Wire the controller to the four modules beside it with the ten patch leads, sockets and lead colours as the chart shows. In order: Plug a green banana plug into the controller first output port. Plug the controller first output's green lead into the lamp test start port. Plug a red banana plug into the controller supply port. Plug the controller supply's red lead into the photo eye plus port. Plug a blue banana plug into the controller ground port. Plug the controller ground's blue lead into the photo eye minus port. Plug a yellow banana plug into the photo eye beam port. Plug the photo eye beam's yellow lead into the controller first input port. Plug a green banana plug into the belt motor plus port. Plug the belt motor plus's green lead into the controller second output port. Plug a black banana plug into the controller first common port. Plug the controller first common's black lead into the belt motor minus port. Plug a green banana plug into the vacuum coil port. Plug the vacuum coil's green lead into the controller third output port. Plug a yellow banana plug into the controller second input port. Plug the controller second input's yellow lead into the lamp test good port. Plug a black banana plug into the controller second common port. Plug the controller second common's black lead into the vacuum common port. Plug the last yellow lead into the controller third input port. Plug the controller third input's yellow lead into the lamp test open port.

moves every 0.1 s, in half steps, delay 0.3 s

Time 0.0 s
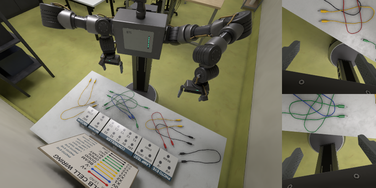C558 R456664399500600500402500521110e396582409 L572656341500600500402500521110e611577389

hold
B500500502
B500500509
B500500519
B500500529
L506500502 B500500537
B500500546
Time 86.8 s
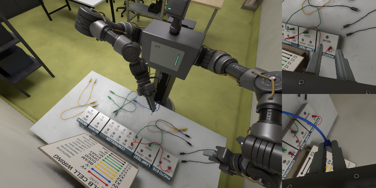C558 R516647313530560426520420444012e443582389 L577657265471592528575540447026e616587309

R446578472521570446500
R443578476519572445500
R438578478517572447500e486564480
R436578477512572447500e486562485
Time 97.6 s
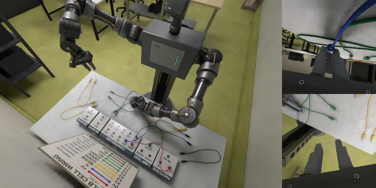C558 R423657394527596507404528494026e410583452 L484731387455557568417500445013e565662314

hold
hold
L502502501
L500506500
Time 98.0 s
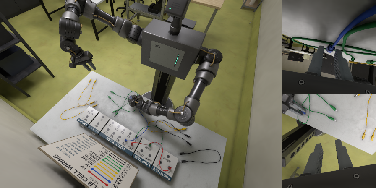C558 R423657394527596507404528494026e410583452 L482734389455557568417500445023e563663315

L500506500500500500479
hold
hold
hold
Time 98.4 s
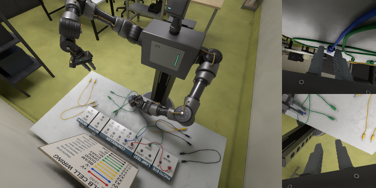C558 R423657394527596507404528494026e410583452 L482734389455557568417500445014e563664316

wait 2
L516474491
L533446478496500499500
L557432459490500499500
L578434447484500497500e560414449
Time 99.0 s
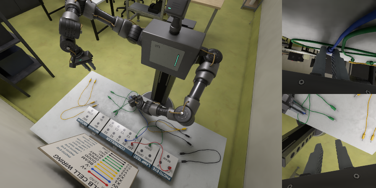C558 R423657394527596507404528494026e410583452 L483733388455557568417500445013e564663315

L593438435480500495500e573404449
L599446431479502495500e579406458
L604452427477504494500e587408465
L606456427475504493500e588408474
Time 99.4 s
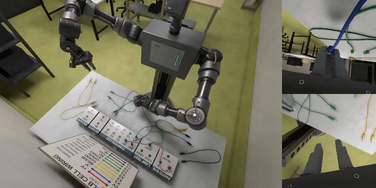C558 R423657394527596507404528494026e410583452 L498719378456565562417496444013e576647304

L608462423473502493500e591408483
L608466423472502490500
L608468423470504489500
L608470422468506489500
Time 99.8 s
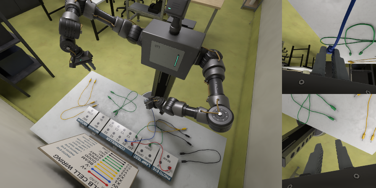C558 R423657394527596507404528494026e410583452 L519710363459576550416489447013e595628299

L608476417466506488500e586428514
L605478412464504487500e580430520
L598480409463504485500
L591482405460506482500e561464519
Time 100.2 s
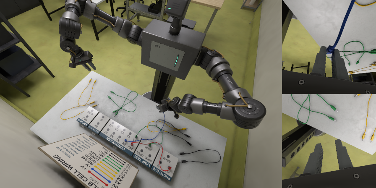C558 R423657394527596507404528494026e410583452 L541704347466588533414484452013e614613300

L575484397456508480500
L556486388455508478500
L529488383455506478500
L503490378454506475500
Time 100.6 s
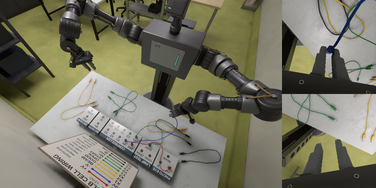C558 R423657395527596507404528494026e410583452 L559700327476597508410481461013e627604304

L475492379456506476500e410490490
L455494380458508475500
L439498385460506475500
L429502388462506476500
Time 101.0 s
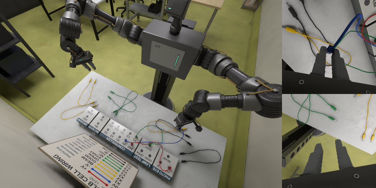C558 R423656394527596507404528494026e410583452 L561698303491597479406485471013e617599304

L421508394464506477500
L421518398467506478500
L429538407474504484500
L441556420482502490500
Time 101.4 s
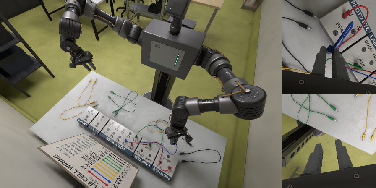C558 R423657394527596507404528494026e410583452 L547698281505589455403494478013e592601304

L462570446
L480570472
L493546489
hold
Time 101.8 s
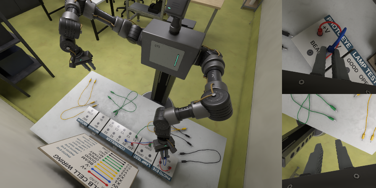C558 R423657394527596507404528494026e410583452 L535708265512582444402500479013e574613306

L499502502
hold
L500502500
hold
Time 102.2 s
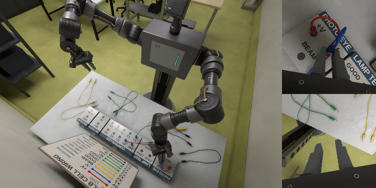C558 R423657394527596507404528494026e410583452 L535714264512582444402500480013e573618305

hold
L504502499
L508506496
L508516496
L501522498
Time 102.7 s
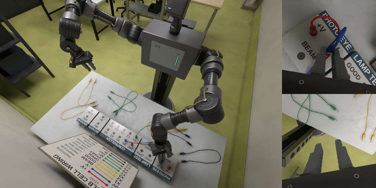C558 R423657394527596507404528494026e410583452 L535714264512582444402500480013e573618305

L482518502
L465508504
L458500506
L460498505
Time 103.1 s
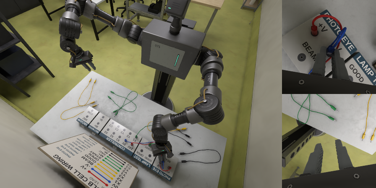C558 R423657394527596507404528494026e410583452 L535718263512582444402500480013e572621305

L470498502
L485500501
L509500499
L529500497
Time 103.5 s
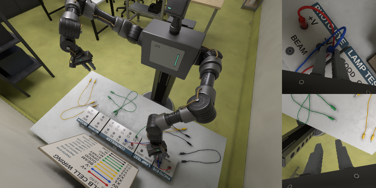C558 R423657395527596507404528494026e410583452 L527718264512582444402500480013e565623308

L542498496
L541500498
L527498497
hold
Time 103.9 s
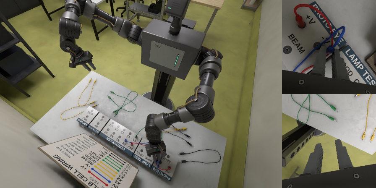C558 R423657394527596507404528494026e410583452 L529718264512582444402500480013e569622306

hold
hold
hold
L502502501
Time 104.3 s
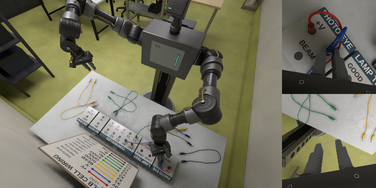C558 R423657394527596507404528494026e410583452 L534718263511582444402500480013e571621305

L504502501
L512500496
L521500488e512492496
L528500482
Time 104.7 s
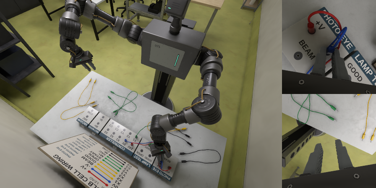C558 R423657394527596507404528494026e410583452 L534718263512582444402500480013e571621305

L530500481
L527500484
L516500491
L492498504
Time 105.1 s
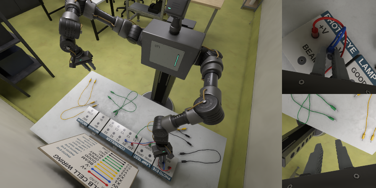C558 R423657394527596507404528494026e410583452 L538718261512582444402500480013e575620304

L473498516
L464498523
L467500522
L480500514
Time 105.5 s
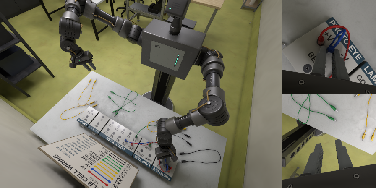C558 R423656394527596507404528494026e410583452 L540718260511582444402500480013e575620304

hold
hold
hold
hold
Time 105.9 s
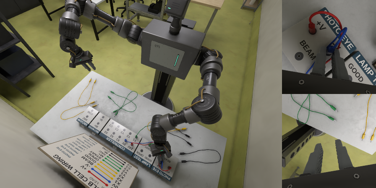C558 R423657394527596507404528494026e410583452 L534718264512582444402500480013e571620306

L500500500
L500502500
L501506498
L501510498
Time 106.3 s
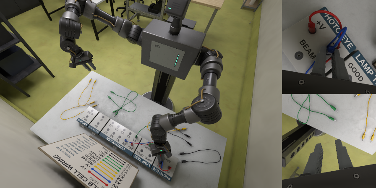C558 R423657394527596507404528494026e410583452 L534718264512582444402500480013e571620306

L500512500
L500512500
L500514500
L500516500
